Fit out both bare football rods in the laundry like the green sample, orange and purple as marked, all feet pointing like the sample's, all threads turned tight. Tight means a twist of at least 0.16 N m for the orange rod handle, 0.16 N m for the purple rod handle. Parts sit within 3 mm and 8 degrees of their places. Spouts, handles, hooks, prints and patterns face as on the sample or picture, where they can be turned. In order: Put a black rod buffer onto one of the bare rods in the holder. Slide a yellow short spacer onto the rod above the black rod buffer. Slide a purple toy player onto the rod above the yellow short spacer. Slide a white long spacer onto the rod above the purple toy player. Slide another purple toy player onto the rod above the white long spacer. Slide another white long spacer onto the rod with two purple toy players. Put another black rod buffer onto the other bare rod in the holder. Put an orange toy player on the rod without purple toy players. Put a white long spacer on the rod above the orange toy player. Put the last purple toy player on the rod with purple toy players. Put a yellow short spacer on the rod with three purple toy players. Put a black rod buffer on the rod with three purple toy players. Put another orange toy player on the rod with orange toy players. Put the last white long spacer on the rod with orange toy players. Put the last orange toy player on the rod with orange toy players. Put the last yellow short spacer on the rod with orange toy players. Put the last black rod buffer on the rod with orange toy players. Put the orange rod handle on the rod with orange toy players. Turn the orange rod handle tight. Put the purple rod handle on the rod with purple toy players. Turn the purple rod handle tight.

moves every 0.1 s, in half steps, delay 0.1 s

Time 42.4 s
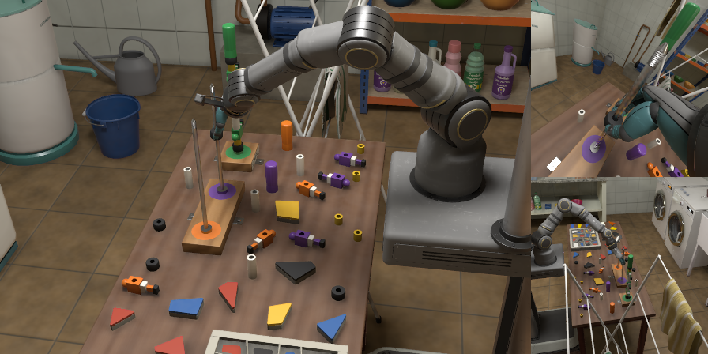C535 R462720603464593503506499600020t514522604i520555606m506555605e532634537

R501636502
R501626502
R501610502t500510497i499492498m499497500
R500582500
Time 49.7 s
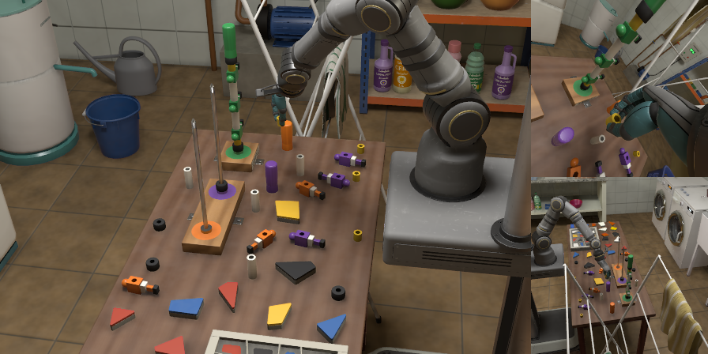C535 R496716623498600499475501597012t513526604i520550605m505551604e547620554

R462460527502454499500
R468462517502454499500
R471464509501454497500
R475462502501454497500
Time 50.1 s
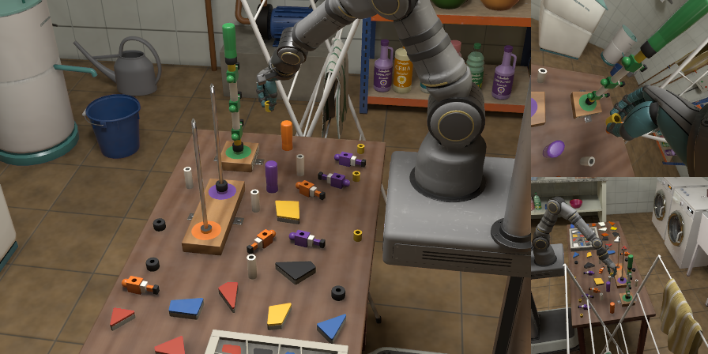C535 R490710627499600499449500586012t513526604i521550605m505551604e553617563

R477464495501454497500
R477464487502454499500
R475464483502454499500t502509498
R474462477500454500500
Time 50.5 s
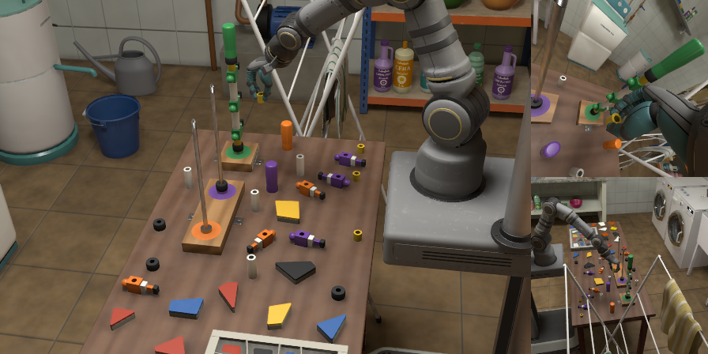C535 R486703625500600501427500568012t513526604i521550605m505551604e560616568

R472462473499454498500
R469460470500454500500
R466458467500454500500
R464454466500454500500
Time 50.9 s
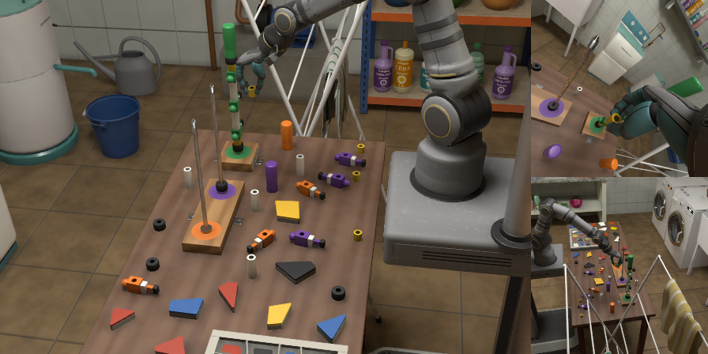C535 R481696620501600501411500545012t513526604i521550606m505551604e564616571

R460454462498452501500
R458452461498452501500
R455452460496454501500
R453448460496454501500
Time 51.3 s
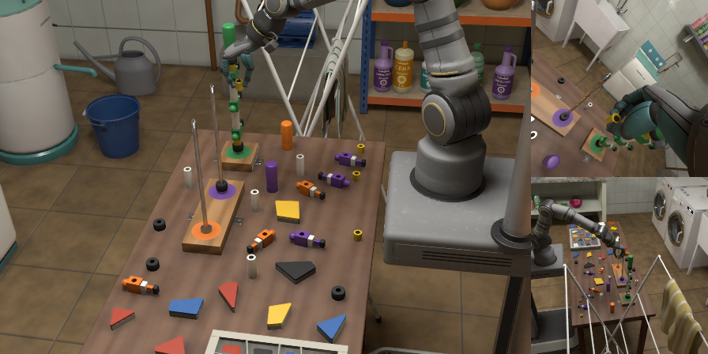C535 R474687613500600500402500518012t513526604i521550606m505551604e564617574

R451448459496456499500
R449448460496456499500
R452452461496460499500
R458460469498468501500
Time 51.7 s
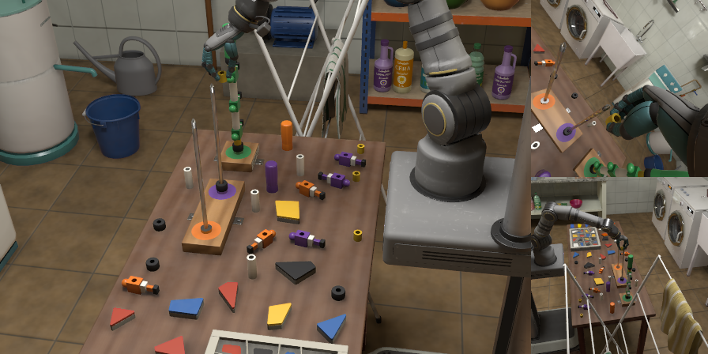C535 R465678605501600498400501491012t513526604i521550606m505551604e560620578

R470470478498476501500
R483482487
hold
hold
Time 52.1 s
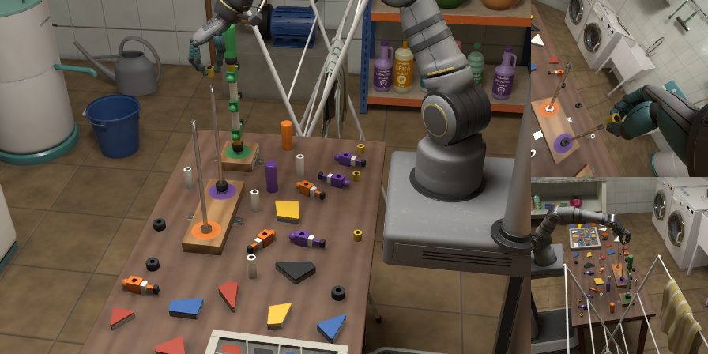C535 R461674602501600497402501480012t513526604i521550606m505551604e557622580

hold
R501512504494500500500
R502524506489500499500
R502532506487500500500
R501532504491500499500
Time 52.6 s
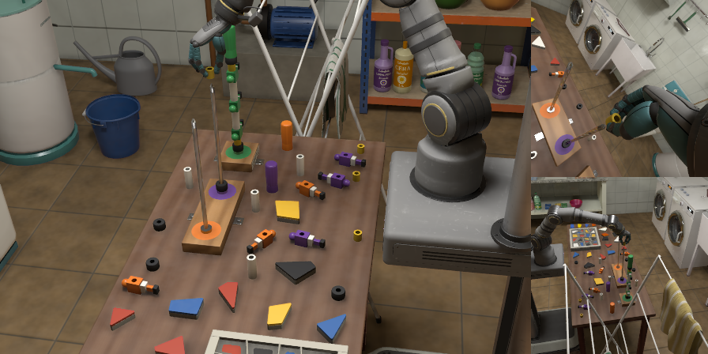C535 R461677603501600493402500480012t513526604i521550606m505551604e556623582

R501528502
R500528500
R500532500496500499500
R499536503491500499500
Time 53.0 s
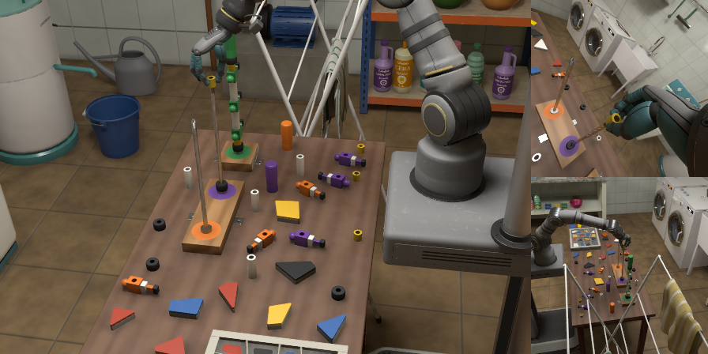C535 R461681603502600490402500480012t513526604i521550606m505551604e556624583

R499538504480500496500
R498542507468500493500
R498542507461500491500
R498544507461500491500
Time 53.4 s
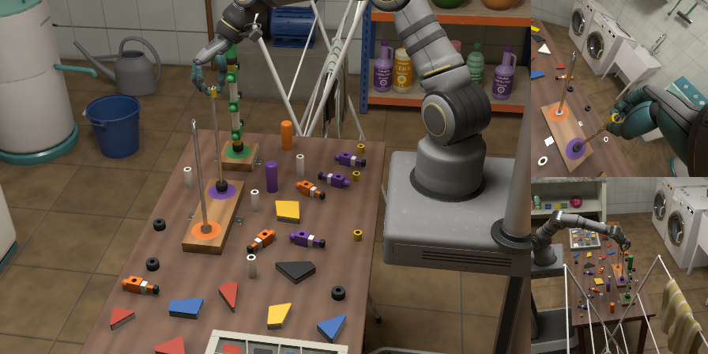C535 R461689603505597477402500480012t513526604i521550606m505551604e553631590

R499552504473500494500
R499566503487500498500t500510497m500498500
R500588500498500501500
R500608500505500503500t500508498m500499501
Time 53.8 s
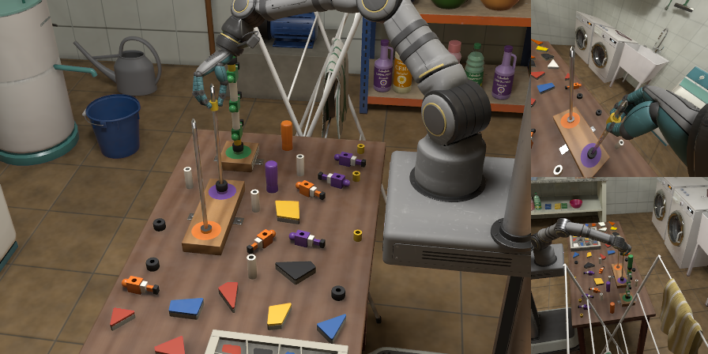C535 R461699603508592463402500480012t513526604i521550606m505551604e550638595

R500624500
R500628500
R498630501m499498499
R500626500
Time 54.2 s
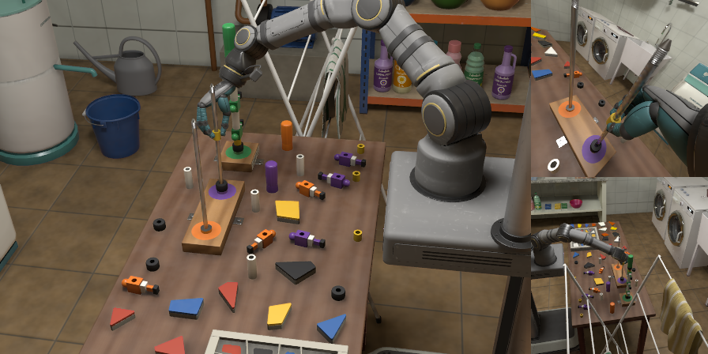C535 R461721603507593464402500480012t513526604i521550606m505551605e547647599

R500616500
R500600500t501509497
R500576500t502510497m500498499
R500550500i499493498
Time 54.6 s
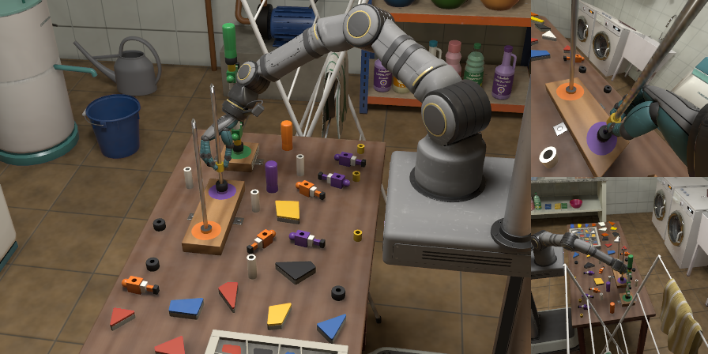C535 R461741603507593464402500480012t513526604i521550606m505551605e544658602

R500526500
hold
hold
hold
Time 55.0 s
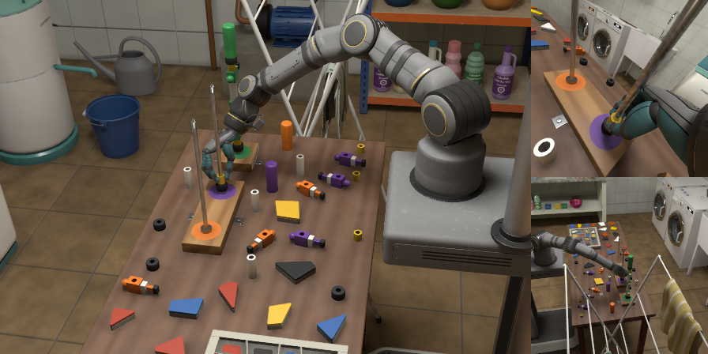C535 R461746603507593465402500480011t513526604i521550606m505551605e544661603

R498500501t501507498i498495498
Rt500502500i499498500m500499500
R499500503t500499500i500501500m500501500
R498498507t500499500m500502500
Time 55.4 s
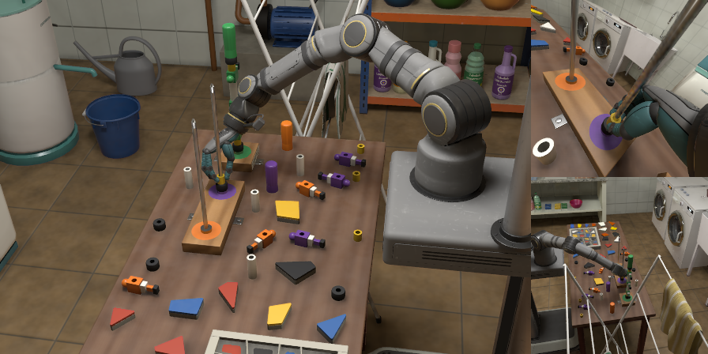C535 R461746603507593465402500480012t513526604i521550606m505551605e544661603

R497490518t500499500i500502500m500503500
R499482528t500498500i500502500m500503500
R519474532502500499500t500495499i500507499m500506500
R547470527502498499500t500489500i500514499m500511501
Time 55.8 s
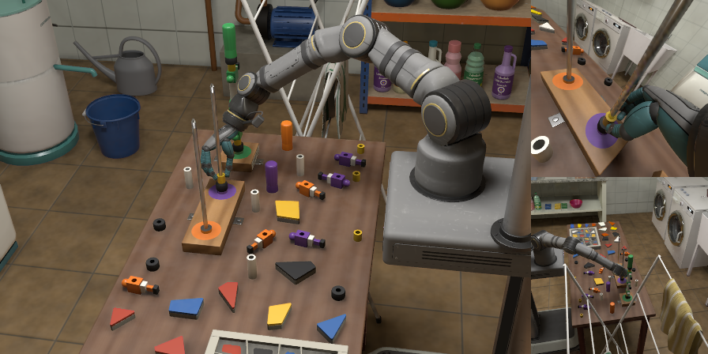C535 R461744606507593465402500480017t513524605i521553606m505554605e543661603

R583468515504494501500t500492500i500515498
R610470502504492501500i498511498m501506500
R627472488504490501500e597430515
R630474485504488501500t500499500i499499500
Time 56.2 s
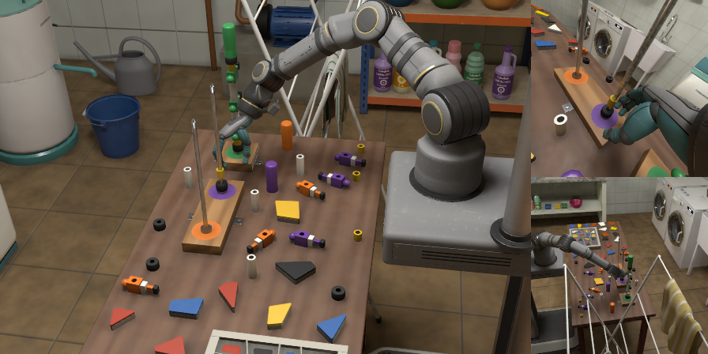C535 R476739609507594468403500477039t513515604i520569604m505564605e557649606

R630476485504484501500i500495501
R623476485504478501500
R601480493504472501500
R570484502502464499500
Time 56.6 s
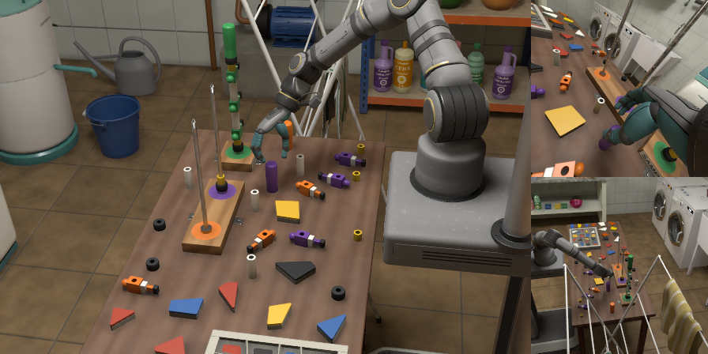C535 R498735607509595472405499468038t513514604i520565605m506564605e572640605

R532492513499458498500
R504500520497456499500
R502512520497454497500
R519524519497454497500
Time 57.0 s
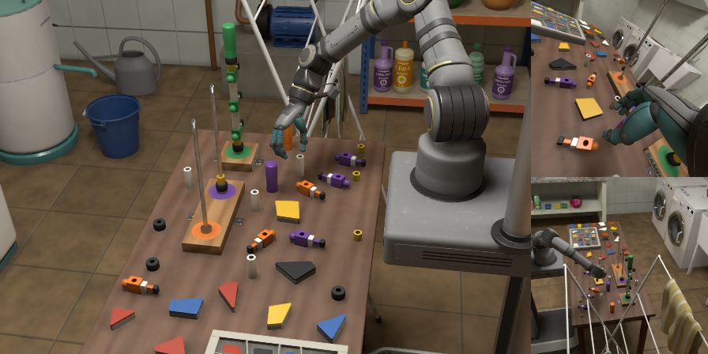C535 R504733610516595475416499445038t513514604i520565605m506564605e570644607

R553536514497454497500
R582548513497456497500
R594558518496458495500
R589562522496460495500
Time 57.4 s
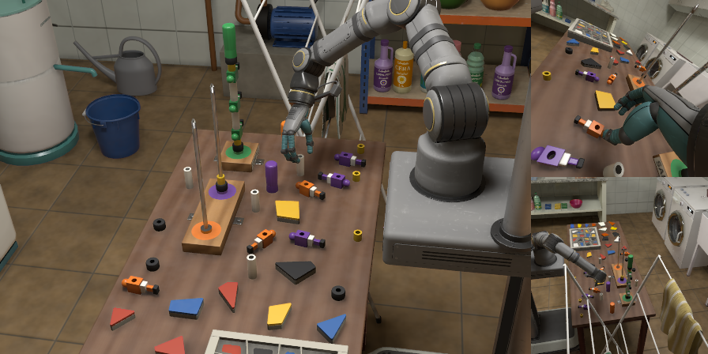C535 R515740613524595479435500424038t513514604i520565605m506564605e569650610

R566554523496468495500
R544542519499476496500
R521524512
R508510506501494497500
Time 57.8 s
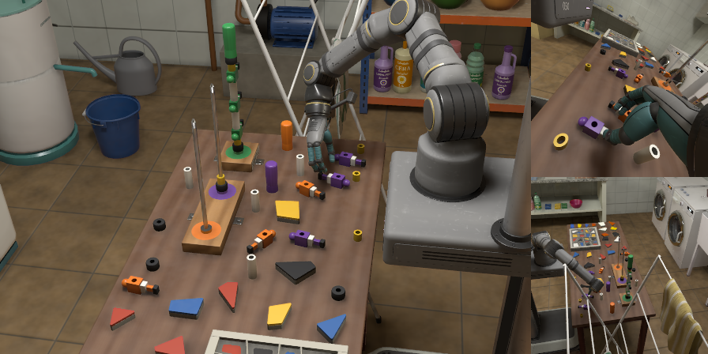C535 R526749617530594482450499413038t513514604i520565605m506564605e569657612

hold
hold
R512518492
R524536484500502500500
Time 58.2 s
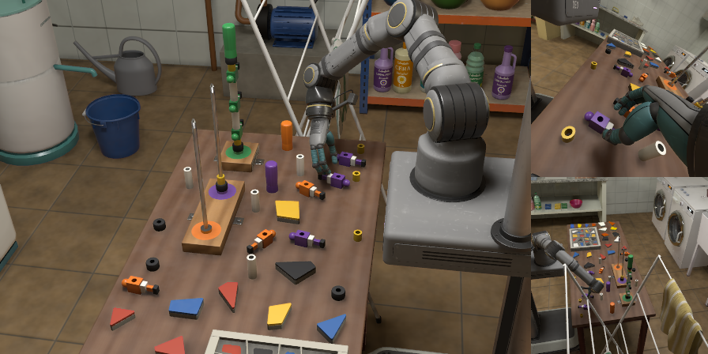C535 R527750617531593483451500413038t513514604i520565605m506564605e569657612

R528546482
R517540488500500500500
R509526495
hold
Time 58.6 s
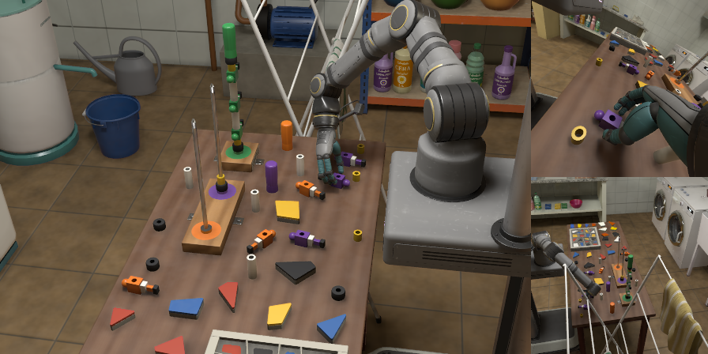C535 R531757615531593483451500413038t513514604i520565605m506564605e570660614

hold
hold
Rt500503500i500498500m500498500
R497498499500502500500t500508500i500493500m500492500
Rt500512500i500489500m500488500
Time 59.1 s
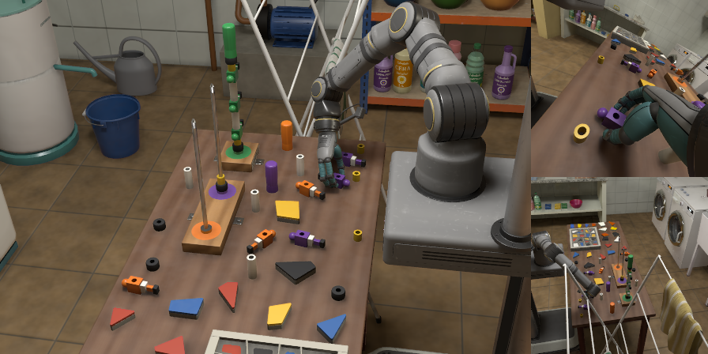C535 R531758615531593483451500413035t513515604i520564605m506563605e570660614

Rt500511500i500489500m500488500
Rt500510500i500489500m500495500
R500500500t500499500i500501500m500499500
Rt501507497i500499499m499497498
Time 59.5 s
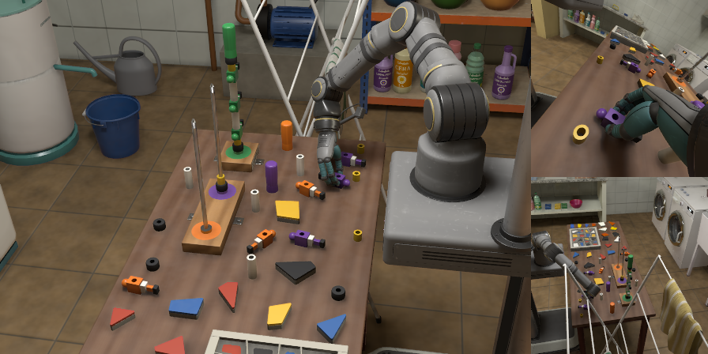C535 R531758614531593482450500413018t513523606i520554606m506554606e570660614

R500498500t501514495i499496498m499493497
R497476499500502500500t502518493i499492497m499491496
R492450494500504500500t501517495
R477420487500514500500i499491498
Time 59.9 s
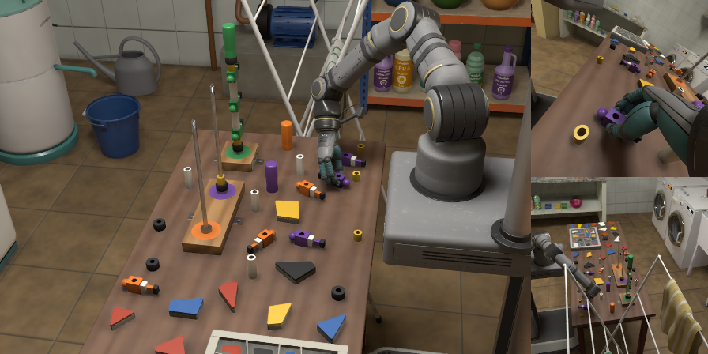C535 R531756614531593482450500414017t513525604i520554605m505554605e571657613

R461404477500524500500i499492498
R444400470500534500500
R434406467498540501500
R426408472498544501500
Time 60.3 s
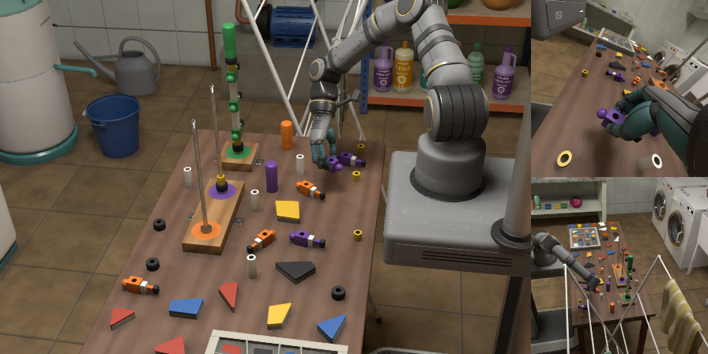C535 R525742611528594479440501420017t513525604i520554605m505554605e573647609

R422406475498544501500
R425402476500544500500
R432398472500544500500
R442396464500544500500
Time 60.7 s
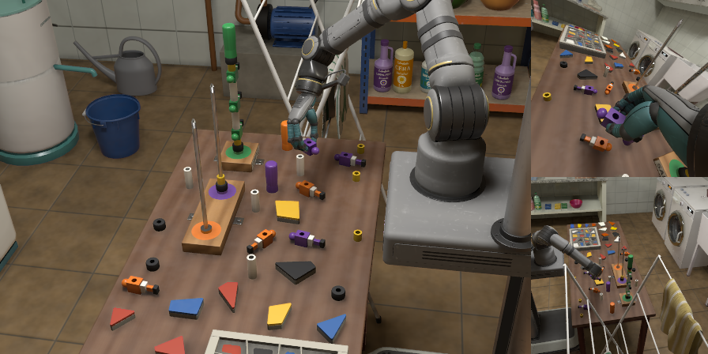C535 R510723605521594471419500442017t513525604i520554605m505554605e574633600

R450396455500544500500
R453398452500544500500
R453400452501544502500
R445402461501544502500
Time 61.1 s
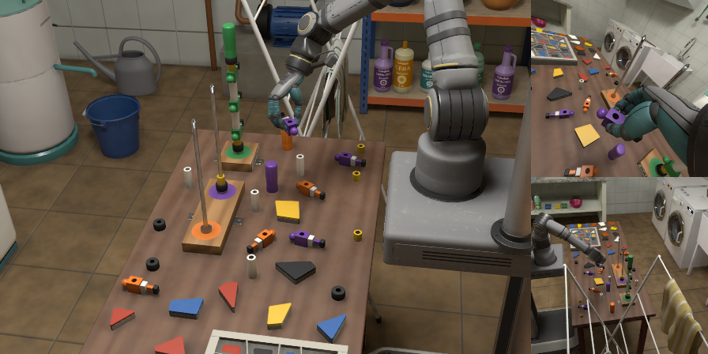C535 R501704597513594467406501466017t513525604i520554605m505554605e575621586

R436406470501544502500
R422410487500542500500
R411416504498540501500
R402426521498536501500
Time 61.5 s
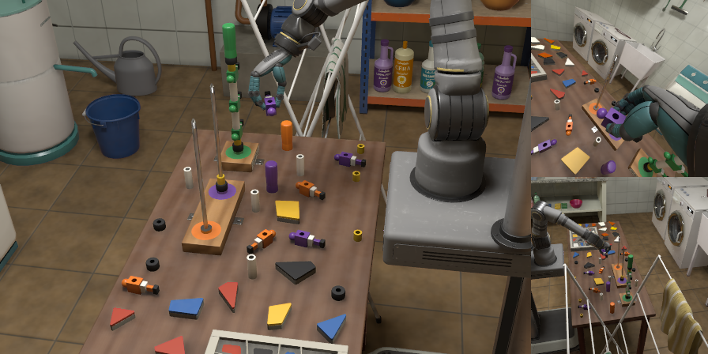C535 R489688593503594466400501492017t513525604i520554605m505554605e573615574

R398436535498534501500
R398448544498528501500
R405458545498524501500
R425472541499518503500
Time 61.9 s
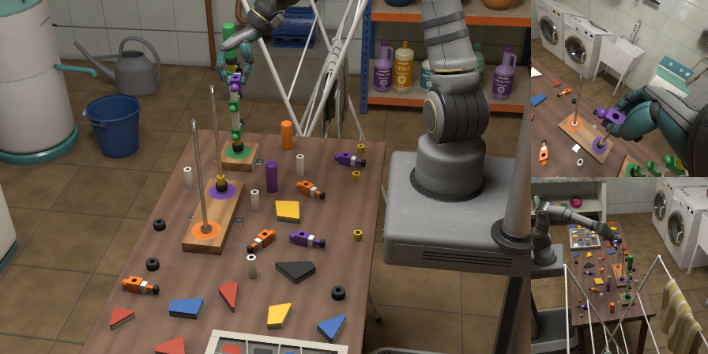C535 R473677597497594465400501510017t513525604i520554605m505554605e568618578

R445482532501512502500
R471492520501508502500
hold
R497500503500502500500
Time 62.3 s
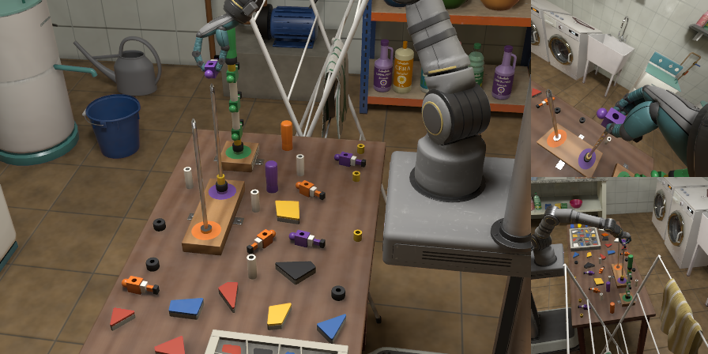C535 R461673603493593465402500519017t513525604i520554605m505554605e560622582

hold
hold
hold
R500514500500496500500
R501530502501494502500
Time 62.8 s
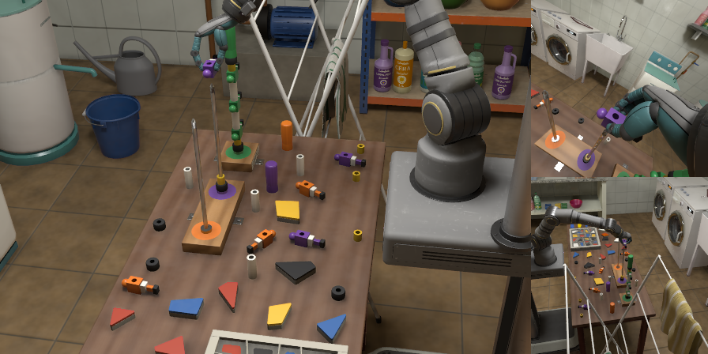C535 R461673603493593465402500519017t513525604i520554605m505554605e560622583

R501538502498494501500
R501534502498496501500t500516495i498491497
R500530500
R500536500
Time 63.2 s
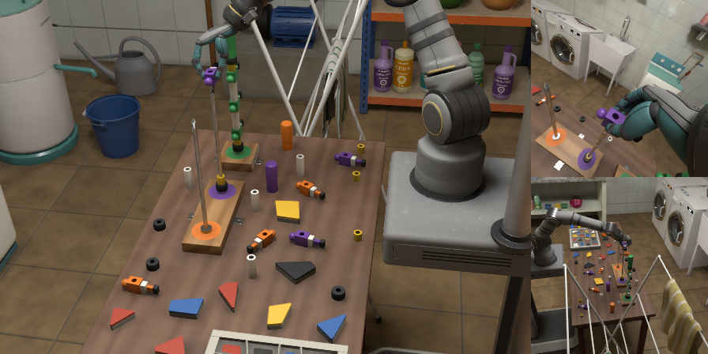C535 R461679604494593464401500516017t512525604i520554605m505554605e560624585

R500558500
R501582502
R500608500e493532536
R500624500e489540544
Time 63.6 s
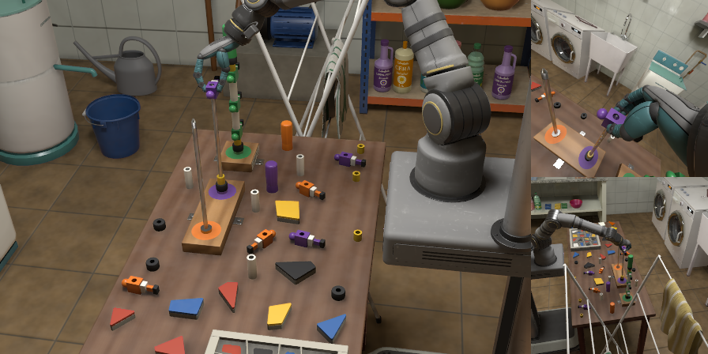C535 R462691604494593464401500516017t512525604i519554605m505554605e559627589

R500632500e486550547
R501632502
R500632500
R500630500
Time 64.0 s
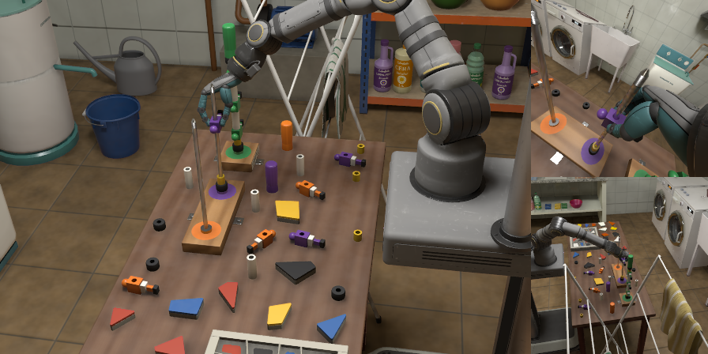C535 R462714604494593464401500516017t512525604i519554605m505554605e556637597

R500622500
R500608500
R500580500
R500554500
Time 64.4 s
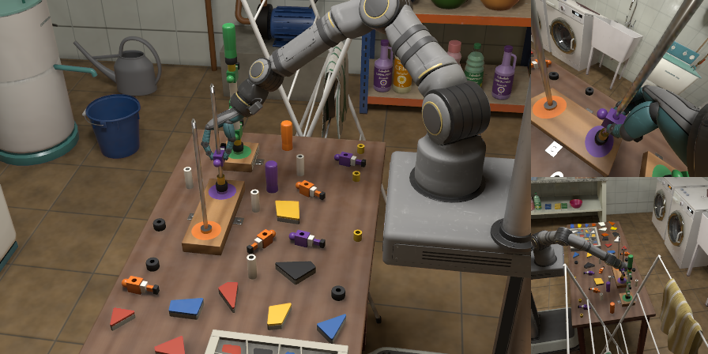C535 R461735604494593464401500516017t512525604i519554605m505554605e552649603

R500526500
R500510500
hold
hold
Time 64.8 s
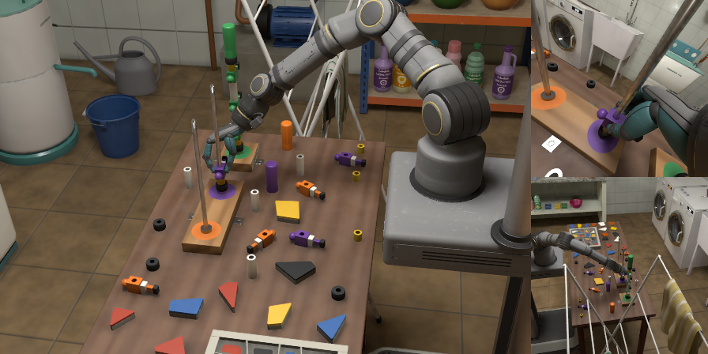C535 R461740604494593464401500516017t512524604i519554605m505554605e552651604

R498502501t501508498i500496499m500495499
Rt499500500i500500501m500499500
Rt500499500i500501500m500501500
R500502500t500499500i500502500m500502500
R501502502t500499500i500503500m500503500
R501498504t500498500i500503500m500503500
R502494512t500493500i500507500m500507500
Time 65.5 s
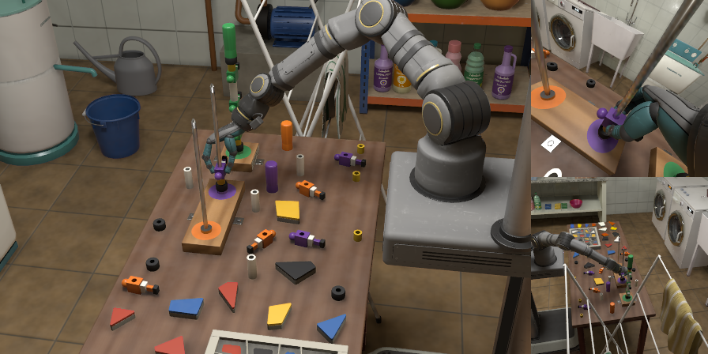C535 R462740604494593464401500516023t512522605i519557605m505557605e552651604

R502488520
R505480528t501495500
R507470534502498499500
R512466542502492499500
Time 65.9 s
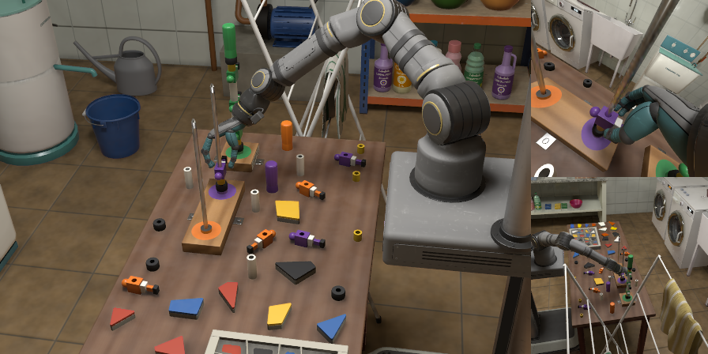C535 R462737608494593464401500515034t512516605i519563605m505563605e553650604

R517470547504482501500i501500500
R524480541506472500500
R526490529510464499500
R528496520510460499500
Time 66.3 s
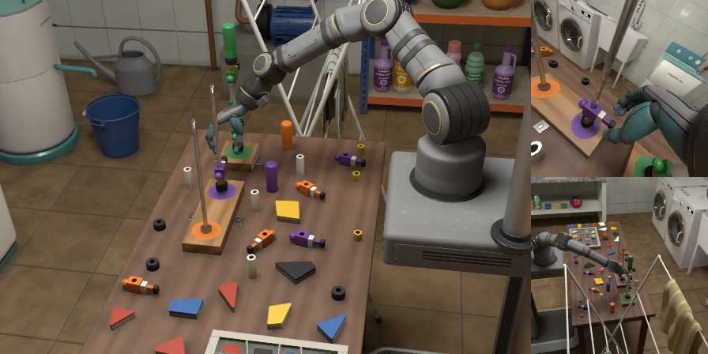C535 R466733615499594467400500501035t513516605i520563605m505563605e555651606

R530500515511458501500
R534502514509458501500
R536504514509458501500
R540506514509456503500
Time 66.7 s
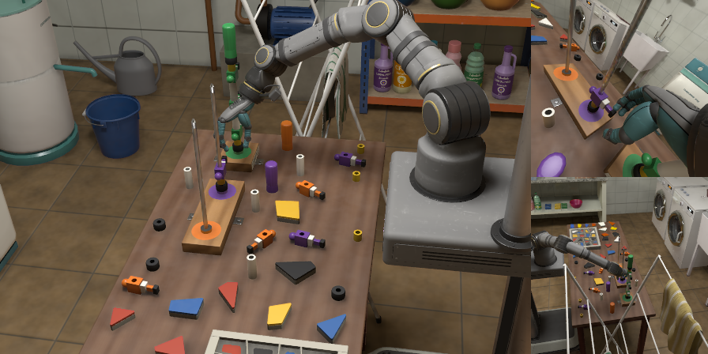C535 R471734618506596473402500478035t513515605i520563605m505563605e555654607

R542508520511456503500
R547514522509458503500
R550520526510458505500
R554526529510458505500
